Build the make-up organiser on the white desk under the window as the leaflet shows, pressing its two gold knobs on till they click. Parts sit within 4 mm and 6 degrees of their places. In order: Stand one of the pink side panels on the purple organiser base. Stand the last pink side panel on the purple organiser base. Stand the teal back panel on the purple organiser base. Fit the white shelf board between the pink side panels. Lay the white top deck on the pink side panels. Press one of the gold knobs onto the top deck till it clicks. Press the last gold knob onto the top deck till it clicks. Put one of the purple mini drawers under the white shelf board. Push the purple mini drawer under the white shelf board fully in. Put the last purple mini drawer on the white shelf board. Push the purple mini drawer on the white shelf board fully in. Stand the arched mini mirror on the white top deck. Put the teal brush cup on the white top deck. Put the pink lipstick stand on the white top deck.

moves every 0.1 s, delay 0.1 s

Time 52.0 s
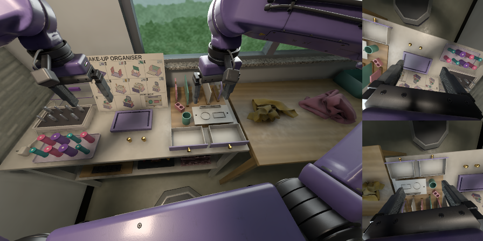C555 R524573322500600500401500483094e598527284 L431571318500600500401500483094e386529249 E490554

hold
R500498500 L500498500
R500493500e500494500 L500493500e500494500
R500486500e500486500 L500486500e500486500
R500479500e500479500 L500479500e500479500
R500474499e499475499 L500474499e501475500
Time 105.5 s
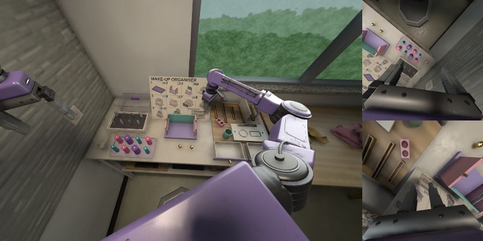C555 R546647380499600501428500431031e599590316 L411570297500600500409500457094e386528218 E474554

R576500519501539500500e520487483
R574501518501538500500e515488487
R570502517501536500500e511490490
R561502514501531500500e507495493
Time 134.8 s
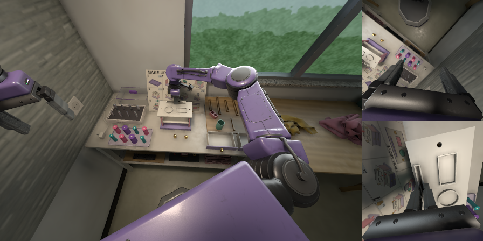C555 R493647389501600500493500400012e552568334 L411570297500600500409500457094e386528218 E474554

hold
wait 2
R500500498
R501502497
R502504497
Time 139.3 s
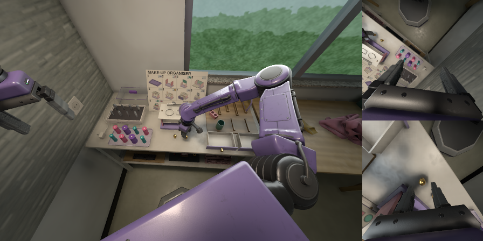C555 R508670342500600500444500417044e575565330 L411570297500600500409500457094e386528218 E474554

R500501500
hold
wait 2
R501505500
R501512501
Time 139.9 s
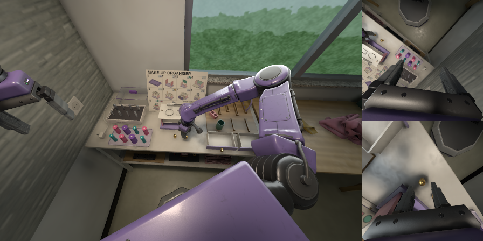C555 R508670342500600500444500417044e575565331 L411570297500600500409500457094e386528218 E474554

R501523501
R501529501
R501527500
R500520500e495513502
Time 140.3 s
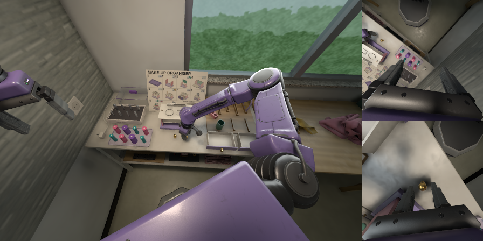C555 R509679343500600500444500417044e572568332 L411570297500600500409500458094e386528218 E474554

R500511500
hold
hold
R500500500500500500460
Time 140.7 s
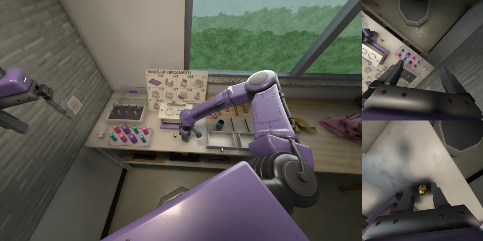C555 R509682343500600500444500417044e570571332 L411569297500600500409500457094e386528218 E474554

R500500500500500500460
R500500500500500500471
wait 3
R500494500
R500486500
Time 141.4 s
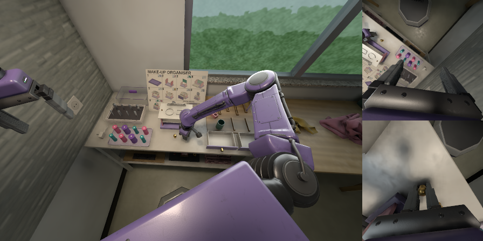C555 R509682343500600500444500417020e570571332 L411569297500600500409500458094e386528218 E474554

R500472500
R500460500
R500448502e518476491
R501442506e520476489
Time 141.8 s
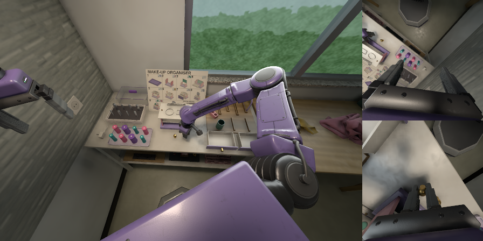C555 R509673343500600500444500417020e573565331 L411569297500600500409500457094e386528218 E474554

R504443518e518480489
R506447530e515483490
R509456543e509489493
R510464550e503493497
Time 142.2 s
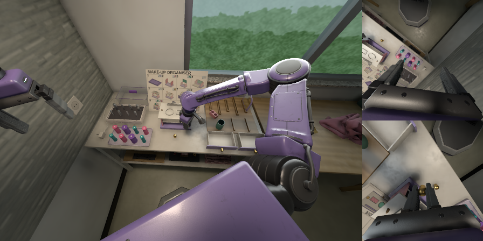C555 R510653349500600500444500417020e581558327 L411569297500600500409500457094e386528218 E474554

R510473552e498497500
R509480549e493499503
R508493539e492503504
R506504528e491505505
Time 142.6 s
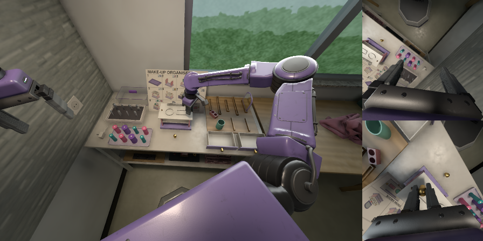C555 R514641366500600499444499417020e581556326 L411569297500600500409500457094e386528218 E474554

R503512515e494507504
R501513507e496506503
R500510502e498505502
R500505500
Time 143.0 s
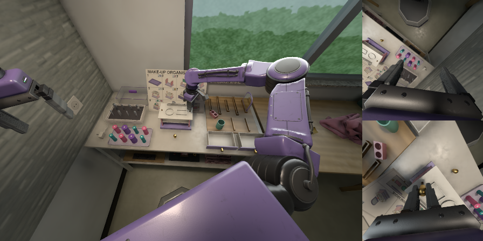C555 R515644374500600499444500417020e578558328 L411569297500600500409500457094e386528218 E474554

hold
R500501499
hold
hold
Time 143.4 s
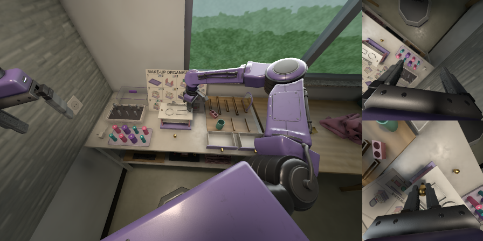C555 R515645374500600500444500417020e578559328 L411569297500600500409500457094e386528218 E474554

R500501500
R500502500
R500504500
R500506500500501500500
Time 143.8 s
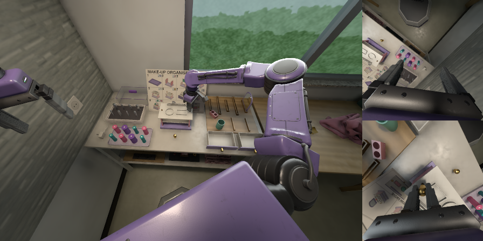C555 R515646374500600500444500417020e578559328 L411569297500600500409500457094e386528218 E474554

R500506500
R500506500
R500506500
R500506500
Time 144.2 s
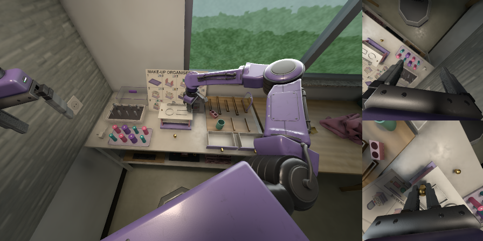C555 R515648374500600500444500417020e577560329 L411569297500600500409500458094e386528218 E474554

R500506500
R500506500
R501506500
R501506500
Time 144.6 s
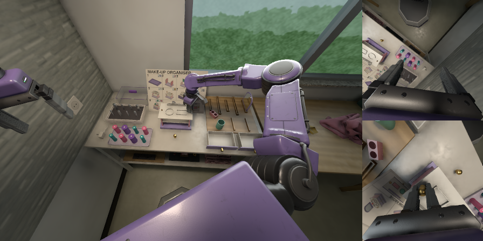C555 R515650374500600500444500417020e577560329 L411569297500600500409500457094e386528218 E474554

R501509500
R501511500
R501513500
R502515499
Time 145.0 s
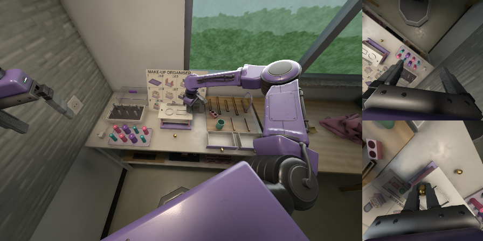C555 R515651375500600501444500417020e576561330 L411569297500600500409500457094e386528219 E474554

R500501502500500500500
hold
hold
hold
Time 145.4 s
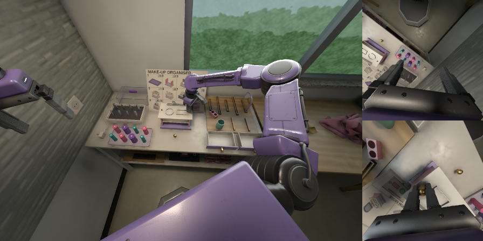C555 R515650375500600500444500417020e576560329 L411569297500600500409500458094e386528218 E474554

hold
hold
R501500501
R501499501
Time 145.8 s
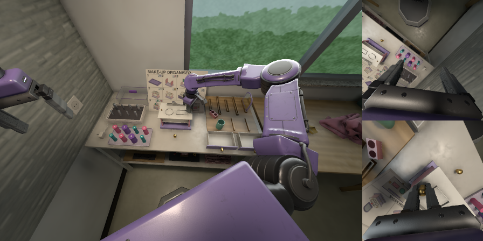C555 R515651375500600500444500417020e576560330 L411569297500600500409500457094e386528219 E474554

hold
R500499501
hold
hold
hold
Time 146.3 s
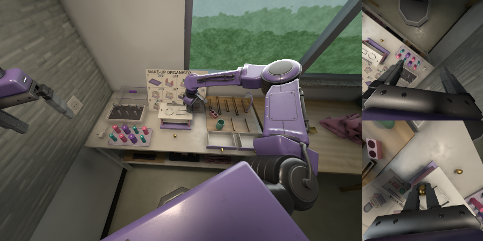C555 R515650375500600500444500417020e576560329 L411569297500600500409500457094e386528218 E474554

hold
hold
R500500501
R500501501501500500524
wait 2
R500501499500500500500
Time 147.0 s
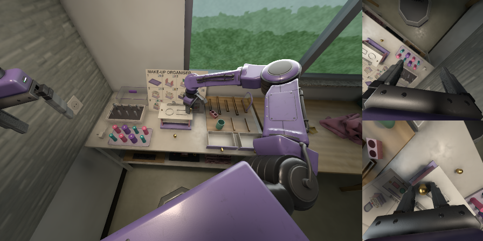C555 R515650375500600500444500417044e576560329 L411569297500600500409500457094e386528218 E474554

hold
hold
R500500500
hold
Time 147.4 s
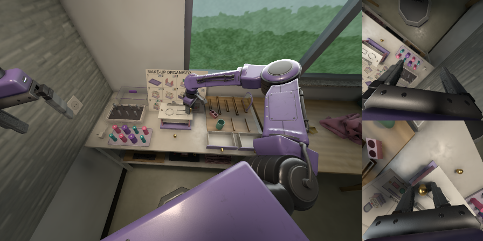C555 R515651375500600500444500417044e576560329 L411569297500600500409500457094e386528218 E474554

hold
R500495500
R500489500
R499479498
R496473494
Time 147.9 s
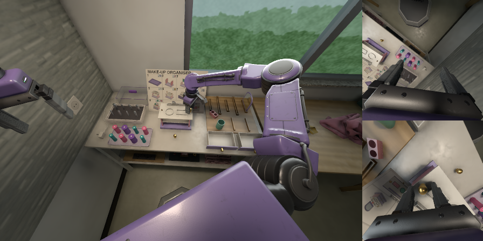C555 R515649375500600500444500417044e576559329 L411569297500600500409500457094e386528218 E474554

R488477485e502490497
R479487474e496492499
R470499463e489493502
R464507456e483492503
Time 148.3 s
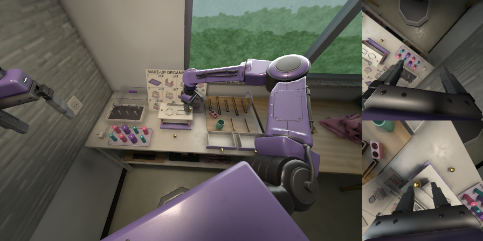C555 R510641368500600501444500417044e576555328 L411569297500600500409500458094e386528218 E474554

R463516454e476496506
R465526456e471503508
R470537462499499500500
R475545468
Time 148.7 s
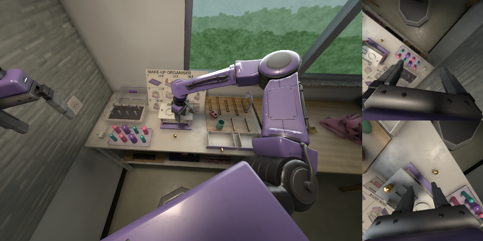C555 R498647354500600501444501417044e569554330 L411569297500600500409500457094e386528218 E474554

R483548478
R490546487e479523507
R496535495
R499523498
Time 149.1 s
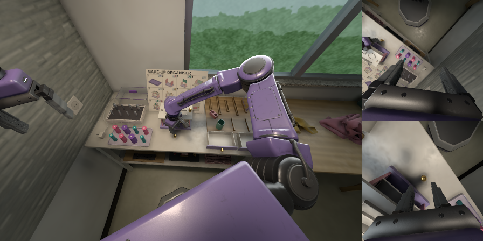C555 R491663345501600500444500417044e558560333 L411569297500600500409500457094e386528218 E474554

R500511500
hold
R500502500
hold
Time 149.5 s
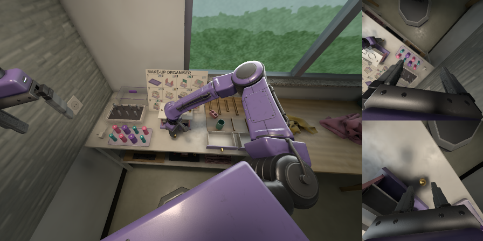C555 R490669345500600500444500417044e556564334 L411569297500600500409500457094e386528218 E474554

hold
hold
R501505500
R501512500
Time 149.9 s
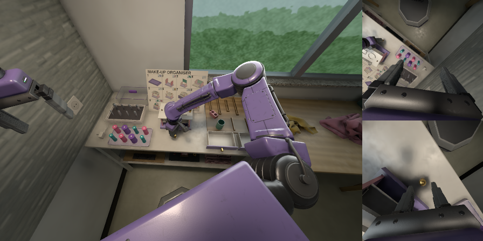C555 R490670345500600500444500417044e556564334 L411569297500600500409500458094e386528218 E474554

R501522500
R501528500e493517502
R501527500e493519502
R500520500
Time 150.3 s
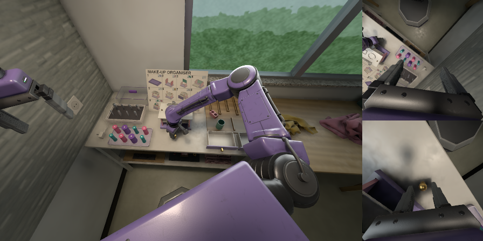C555 R491678345500600500444500417044e554567334 L411569297500600500409500457094e386528218 E474554

R500511500
hold
hold
R500500499500500500460
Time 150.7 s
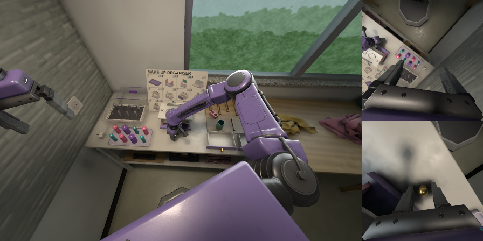C555 R491682345500600500444500417044e553572335 L411570297500600500409500458094e386528218 E474554

R500500500500500500460
R500500500500500500471
hold
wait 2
R500495500
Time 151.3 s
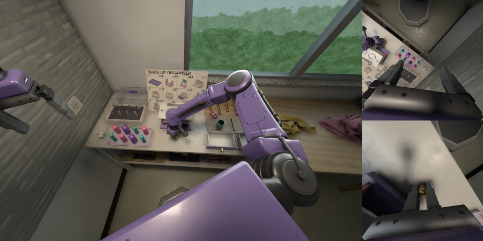C555 R491682345500600500444500417020e553572335 L411570297500600500409500457094e386528218 E474554

R500488500
R500475500
R500464501e511480498
R499453502e515475496
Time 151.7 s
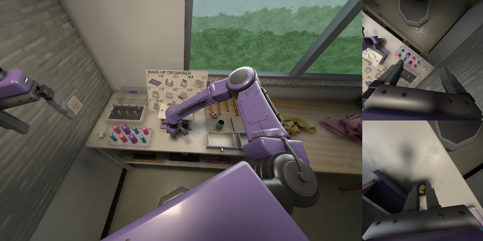C555 R491677345500600500444500417020e554569334 L411570297500600500409500457094e386528218 E474554

R497447505e513474495
R492445513e509474494
R486448522e499478495
R479455531e489488498
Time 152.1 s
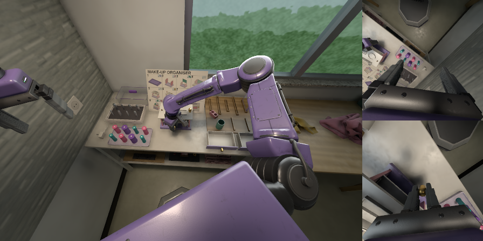C555 R489657348500600500444500417020e559559333 L411569297500600500409500457094e386528218 E474554

R474463538e480496500
R471472543e473503501
R470479546e467509501
R471484544
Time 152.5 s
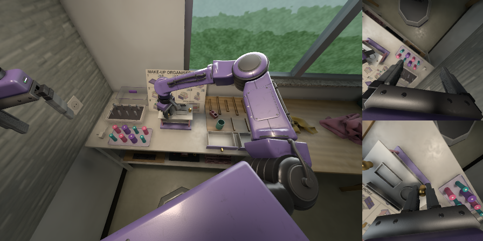C555 R480644362500600499444500417020e553556332 L411569297500600500409500457094e386528218 E474554

R474488540
R480499531
R487509521
R493514511
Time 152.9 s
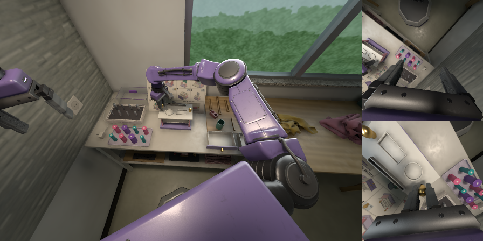C555 R471641375500600499444499417020e540561332 L411569297500600500409500457094e386528218 E474554

R497513505
R500509502
R500505500
R500502500
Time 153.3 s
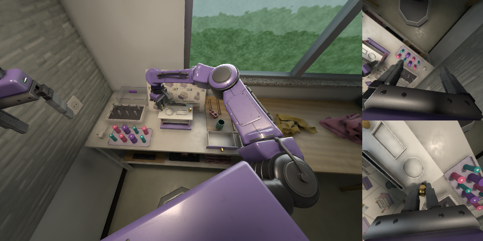C555 R470645377500600500444500417020e536565332 L411569297500600500409500458094e386528218 E474554

hold
R500501500
hold
hold
hold
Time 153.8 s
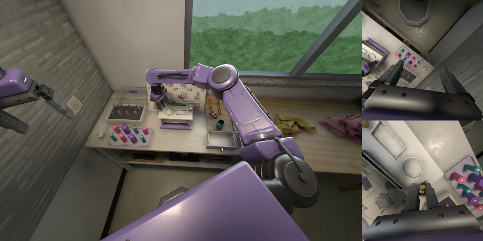C555 R470646377500600500444500417020e536565332 L411569297500600500409500457094e386528218 E474554

hold
R501502500
R501504500
R501506500
R500506500
R500506500
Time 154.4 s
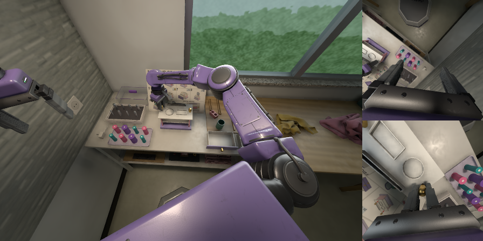C555 R470647377500600500444500417020e536566332 L411569297500600500409500457094e386528218 E474554

R500505500
R500505500
R500506500
R500506500
